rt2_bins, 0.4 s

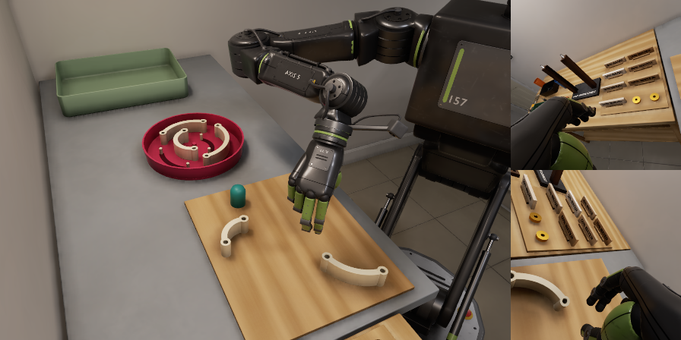R 445 -171 101, 4 1 -100, 99 15 4, 24, tips 15 28 125, 24 67 126, 6 67 126, -10 40 66, -21 39 60. L 402 149 280, 0 1 -100, -100 0 0, 96, tips 15 12 123, 21 -106 124, 4 -106 125, -13 -107 122, -28 -104 102. Base. Camera 935 17 610, -66 -44 -62, -57 82 2

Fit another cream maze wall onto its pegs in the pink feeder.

0 142 190 120 127 134 151 191 128 128 128 128 128 128 128 128 128 128 128 128 128 128 128 128 129 128 128 128 128 0 128 128 128 128 128 128 128 128 128 128 128 128 128 128 128 128 128 128
